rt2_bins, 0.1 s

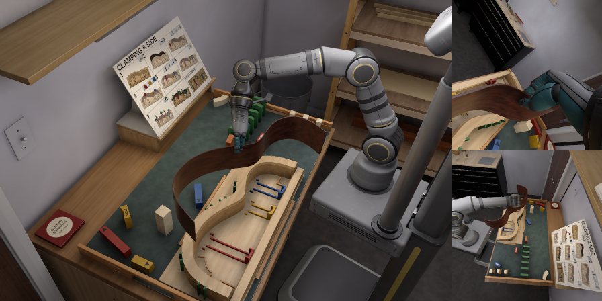R 366 326 297, -3 17 -98, -48 86 17, 0, tips 9 34 104, 15 42 104, 7 45 105. Base. Camera -114 1021 1105, 43 -57 -69, -79 -61 1

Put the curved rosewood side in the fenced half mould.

0 120 130 127 128 128 143 255 129 128 128 128 128 128 128 128 127 128 128 128
